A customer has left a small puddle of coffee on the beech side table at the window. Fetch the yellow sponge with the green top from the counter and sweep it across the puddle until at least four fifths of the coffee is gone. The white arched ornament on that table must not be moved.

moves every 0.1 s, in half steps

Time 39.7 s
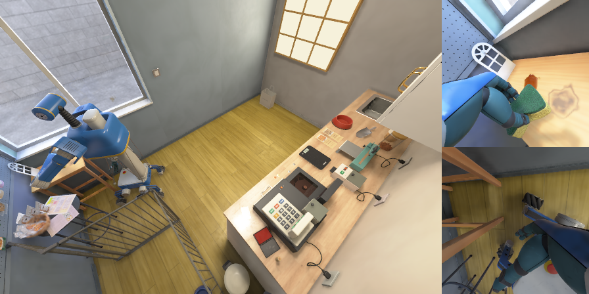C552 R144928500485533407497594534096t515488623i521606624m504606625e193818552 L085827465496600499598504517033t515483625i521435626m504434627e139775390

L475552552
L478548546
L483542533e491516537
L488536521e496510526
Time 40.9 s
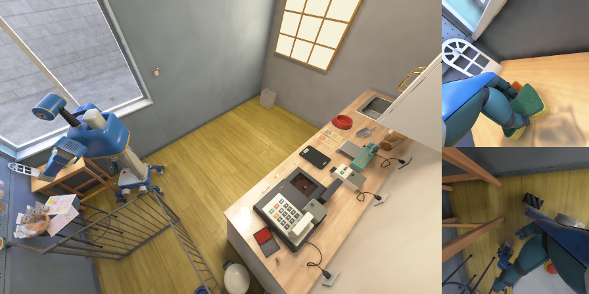C552 R144928500485533407496594534096t515488623i521606624m504606625e193818551 L066845474497600500598503517035t515485625i521436626m504436626e133780406

L431500486e480484524
L431500486e482486526
L429500484
L437500482
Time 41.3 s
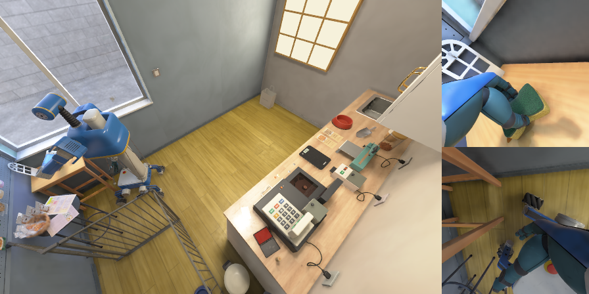C552 R144928500485533407496594534096t515488623i521606624m504606625e193818551 L053845471497600500599503517035t515485625i521436626m504436626e129777411

L446500477
L467500465
L490500457
L516500459
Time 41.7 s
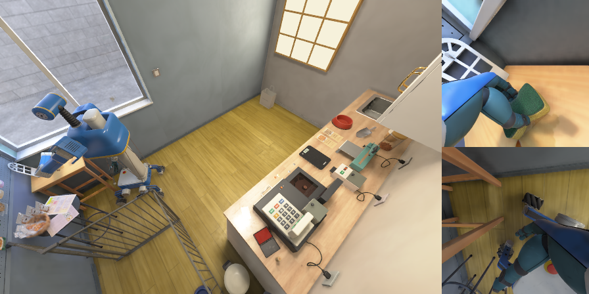C552 R144928500485533407497594534096t515488623i521606624m504606625e193818551 L045845466497600500598503517035t516485625i521435626m504435626e128776412

L537500469
L556502485e520506458
L566502500e519508464
L572502508e521512470
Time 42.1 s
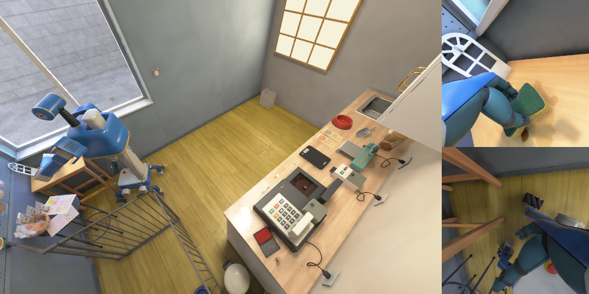C552 R144928500485533407497594534096t515488623i521606624m504606625e193818551 L054844463496600500598504517034t515483625i521434626m504434627e132777403

L573502511e522514474
L575502513
L575502513
L573500511
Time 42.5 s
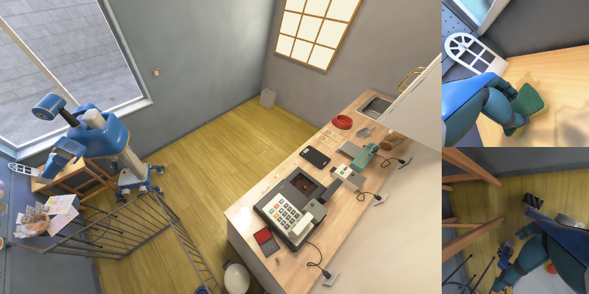C552 R144928500485533407497594534096t515488623i521606624m504606625e193818551 L068844465496600500598504517034t515483625i521434626m504434627e137779399

L573502511
L565502510e515510487
L555502509
L536500505
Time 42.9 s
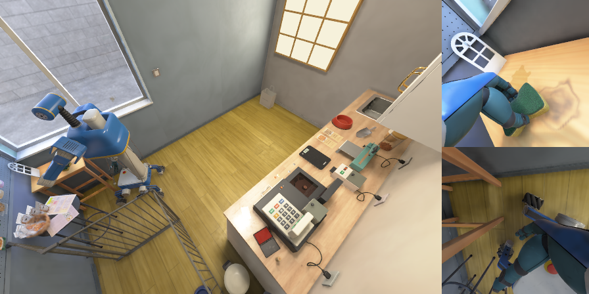C552 R144928500485533407497594534096t515488623i521606624m504606625e193818551 L080844467496600500598504517034t515483625i521434626m504434627e140782396

hold
hold
hold
Lt500494500i500500501m501501500
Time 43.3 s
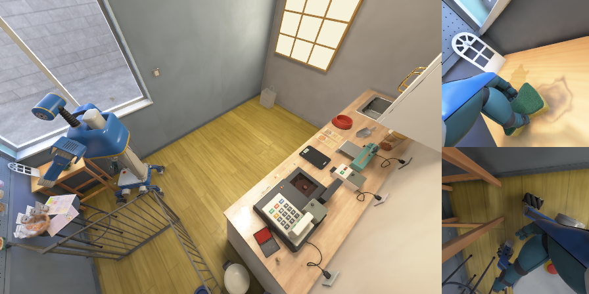C552 R144928500485533407497594534096t515488623i521606624m504606625e193818551 L081844467496600500598504517034t515483625i521434626m504434627e141782395

Lt500508501i501484502m500484501
L504498500t500524499i500467499m500470500
Lt500526497i500466497m500467498
L502496500t500522496i500476496m500473497
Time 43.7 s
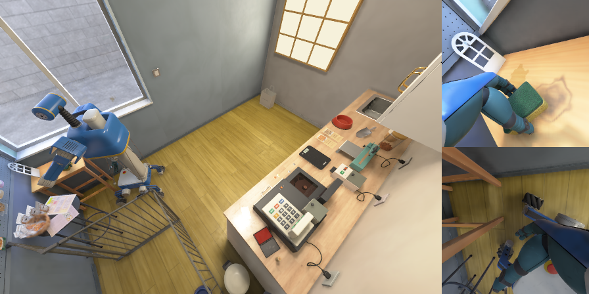C552 R144928500485533407497594534096t515488623i521606624m504606625e193818551 L082845467497600500598503517083t515503625i521404627m504407627e141782395

Lt500510498m500486498
L502492500i500498499m500495499
L502490498
L502480498m500501500
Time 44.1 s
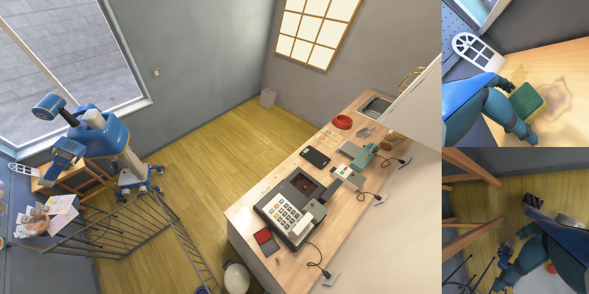C552 R144928500485533407497594534096t515488623i521606624m504606625e193818551 L082844467497600500598503517096t515513623i521395624m504393625e141782395

L502464500
L504442498
L509424495e487468485
L517412489e490460475
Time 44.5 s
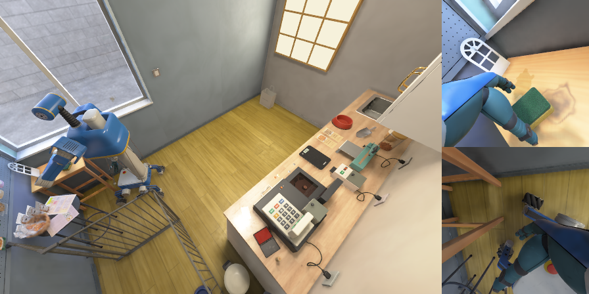C552 R144928500485533407497594534096t515488623i521606624m504606625e193818551 L082834467496600500598504517096t515513623i521394624m504394625e139778393

L530408481e497460470
L543412472e508464461
L551420464e514466457
L556426463e518466455
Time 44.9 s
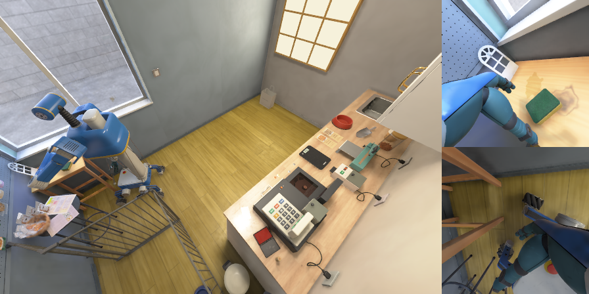C552 R144928500485533407497594534096t515488623i521606624m504606625e193818551 L090816462496600500598504517096t515513623i521394624m504394625e140770385

L551434464
L543450472
L530464481
L517480489
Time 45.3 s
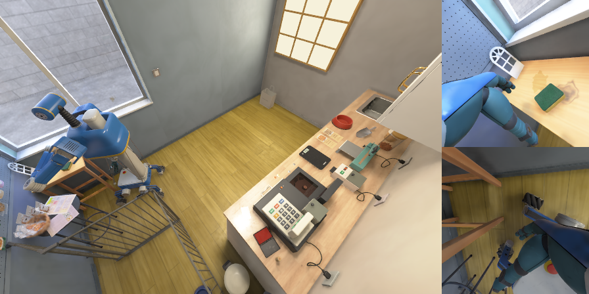C552 R144928500485533407497594534096t515488623i521606624m504606625e193818551 L098806456496600500598504517096t515513623i521394624m504394625e144765378

L506490497
hold
hold
hold
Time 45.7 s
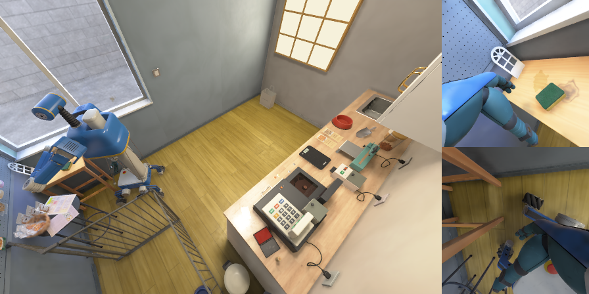C552 R144928500485533407497594534096t515488623i521606624m504606625e193818551 L099805455497600500598503517096t515513623i521394624m504394625e144765378

hold
hold
hold
hold
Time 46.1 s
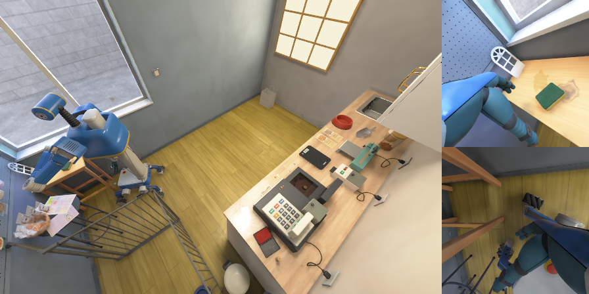C552 R144928500485533407497594534096t515488623i521606624m504606625e193818551 L099805455497600500598503517096t515513623i521394624m504394625e144765378

hold
hold
hold
hold
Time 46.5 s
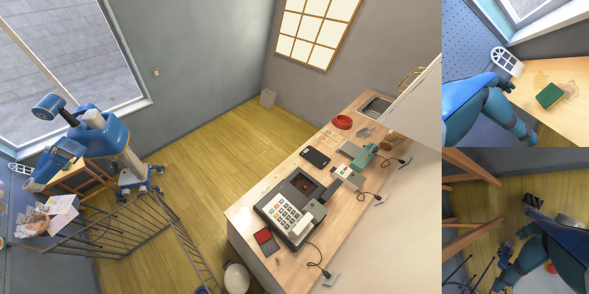C552 R144928500485533407497594534096t515488623i521606624m504606625e193818551 L099805455497600500598503517096t515513623i521394624m504394625e144765378

hold
hold
hold
hold
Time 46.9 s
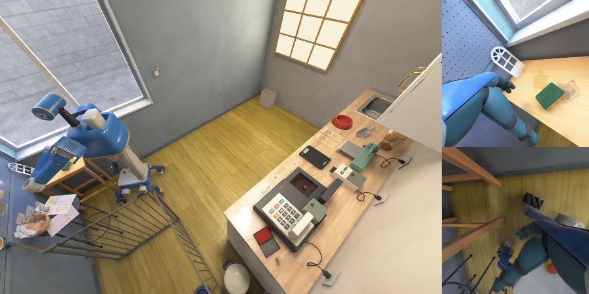C552 R144928500485533407497594534096t515488623i521606624m504606625e193818551 L099805455497600500598503517096t515513623i521394624m504394625e144765378

hold
hold
hold
hold
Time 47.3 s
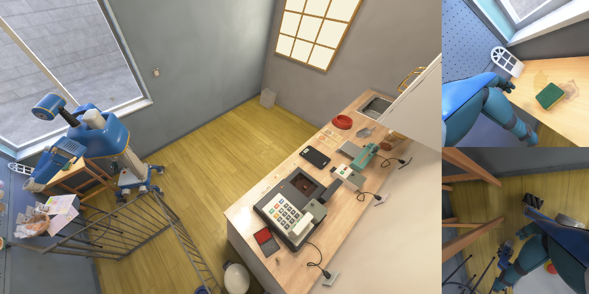C552 R144928500485533407497594534096t515488623i521606624m504606625e193818551 L099805455497600500598503517096t515513623i521394624m504394625e144765378

hold
hold
hold
hold
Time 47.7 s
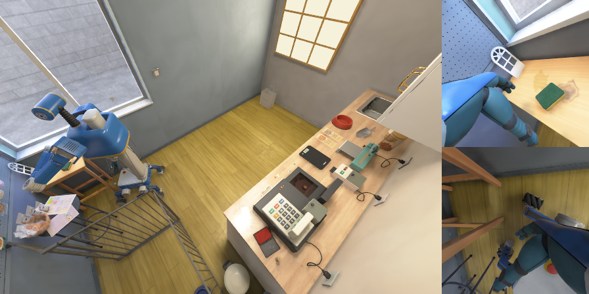C552 R144928500485533407497594534096t515488623i521606624m504606625e193818551 L099805455497600500598503517096t515513623i521394624m504394625e144765378

hold
hold
hold
hold
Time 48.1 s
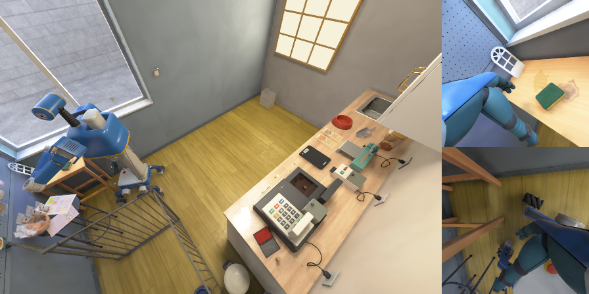C552 R144928500485533407497594534096t515488623i521606624m504606625e193818551 L099805455497600500598503517096t515513623i521394624m504394625e144765378

hold
hold
hold
hold
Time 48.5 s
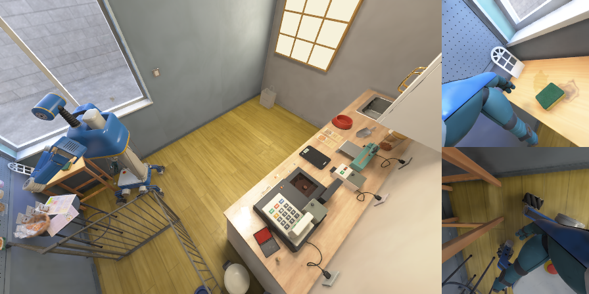C552 R144928500485533407497594534096t515488623i521606624m504606625e193818551 L099805455497600500598503517096t515513623i521394624m504394625e144765378

hold
hold
hold
hold
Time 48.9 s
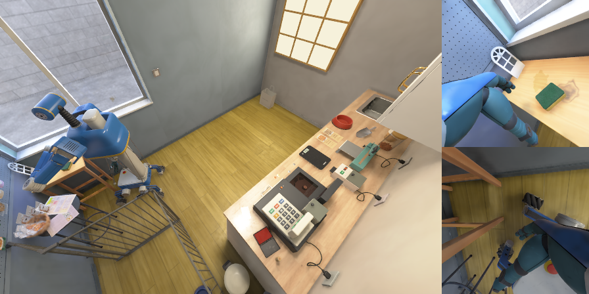C552 R144928500485533407497594534096t515488623i521606624m504606625e193818551 L099805455497600500598503517096t515513623i521394624m504394625e144765378

hold
hold
hold
hold
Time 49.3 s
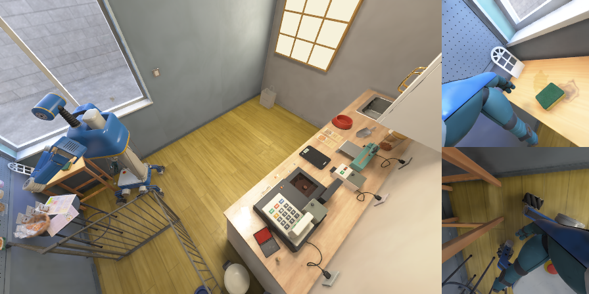C552 R144928500485533407497594534096t515488623i521606624m504606625e193818551 L099805455497600500598503517096t515513623i521394624m504394625e144765378

hold
hold
hold
hold
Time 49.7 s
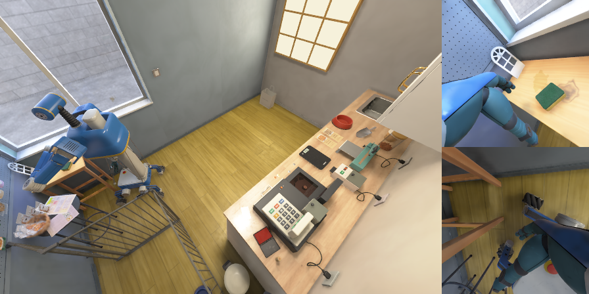C552 R144928500485533407497594534096t515488623i521606624m504606625e193818551 L099805455497600500598503517096t515513623i521394624m504394625e144765378

hold
hold
hold
hold
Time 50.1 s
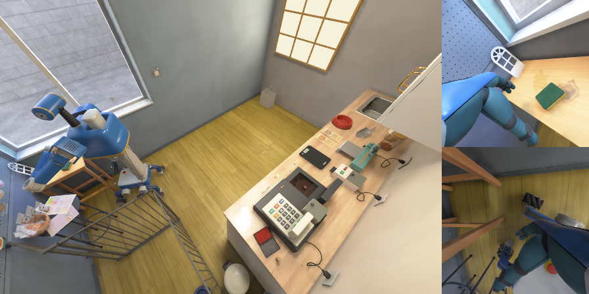C552 R144928500485533407497594534096t515488623i521606624m504606625e193818551 L099805455497600500598503517096t515513623i521394624m504394625e144765378

hold
hold
hold
hold
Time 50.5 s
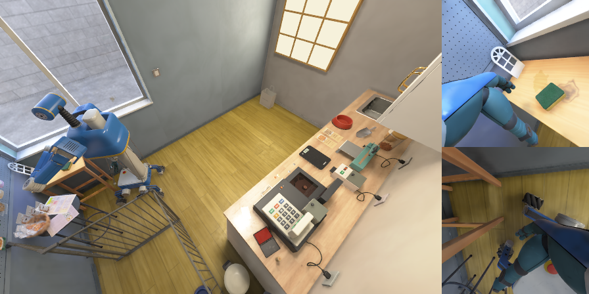C552 R144928500485533407497594534096t515488623i521606624m504606625e193818551 L099805455497600500598503517096t515513623i521394624m504394625e144765378

hold
hold
hold
hold
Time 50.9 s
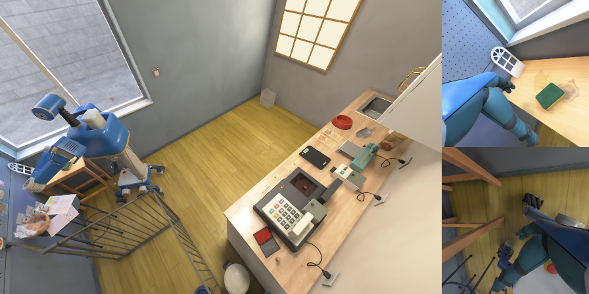C552 R144928500485533407497594534096t515488623i521606624m504606625e193818551 L099805455497600500598503517096t515513623i521394624m504394625e144765378

hold
hold
hold
hold
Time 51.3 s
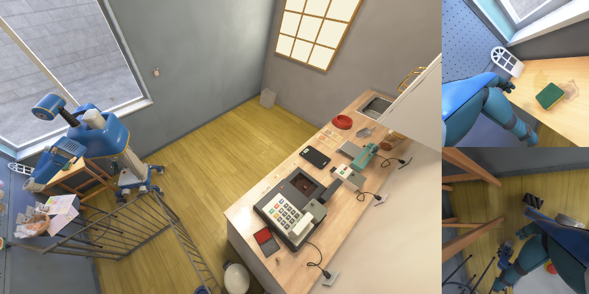C552 R144928500485533407497594534096t515488623i521606624m504606625e193818551 L099805455497600500598503517096t515513623i521394624m504394625e144765378

hold
hold
hold
hold
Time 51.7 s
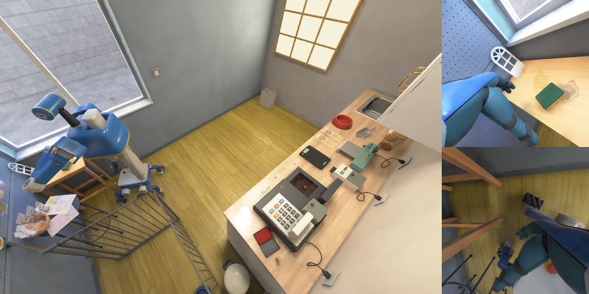C552 R144928500485533407497594534096t515488623i521606624m504606625e193818551 L099805455497600500598503517096t515513623i521394624m504394625e144765378

hold
hold
hold
hold
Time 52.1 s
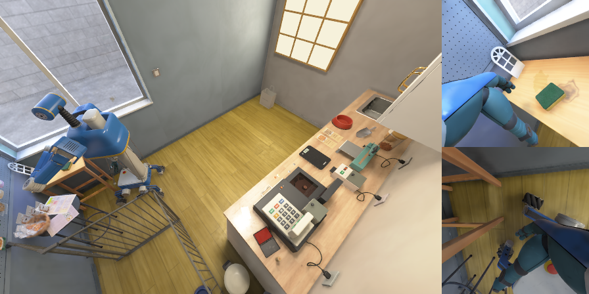C552 R144928500485533407497594534096t515488623i521606624m504606625e193818551 L099805455497600500598503517096t515513623i521394624m504394625e144765378

hold
hold
hold
hold
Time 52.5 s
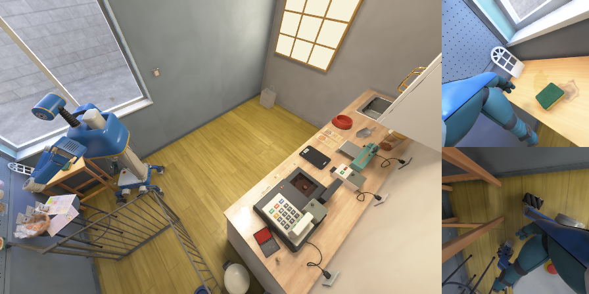C552 R144928500485533407497594534096t515488623i521606624m504606625e193818551 L099805455497600500598503517096t515513623i521394624m504394625e144765378

hold
hold
hold
hold
